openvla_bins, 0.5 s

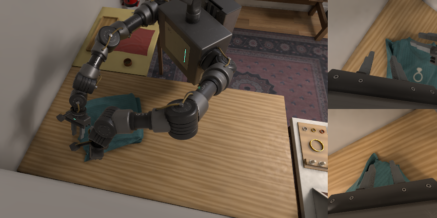R -430 128 925, -23 85 47, -90 -37 23, 36. L -313 188 807, -47 48 74, -17 -87 45, 40. Base. Camera 1016, -3 -46 -89

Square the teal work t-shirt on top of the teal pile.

129 144 158 128 128 128 82 128 144 159 128 128 128 93 128 128 128
